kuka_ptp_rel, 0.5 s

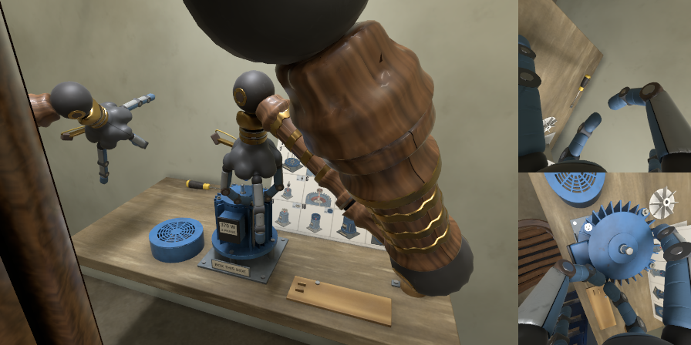R joints 44 38 -86 132 39 -115 128, 492 -35 196, 17 12 -98, 52 -85 -1, 3, tips 0 -12 163, 115 0 177, 0 11 162, -116 0 177. L joints 97 60 -111 145 5 -81 -49, 581 410 290, 78 26 -57, -6 94 34, 24, tips 0 22 163, 144 0 160, 0 -22 163, -146 0 157. Torso joints 419. Base. Camera -138 -316 569, 85 35 -39, 37 -93 -2

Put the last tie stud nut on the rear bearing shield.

R: PTP_REL {A1 1.31, A2 10.21, A3 -4.22, A4 -1.45, A5 11.59, A6 9.32, A7 -27.74}
R: GRIP(12.3)
R: SET_thumb({thumb_x 0.0, thumb_y -6.9, thumb_z 1.1})
R: SET_index({index_x 6.3, index_y 0.0, index_z -3.0})
R: SET_middle({middle_x 0.0, middle_y 7.2, middle_z 1.0})
R: SET_ring({ring_x -6.1, ring_y 0.0, ring_z -3.1})
L: PTP_REL {A1 0.02, A2 0.07, A3 0.16, A4 0.10, A5 0.17, A6 -0.06, A7 -0.02}
L: GRIP(24.6)
SET_torso({t1 -1.2})
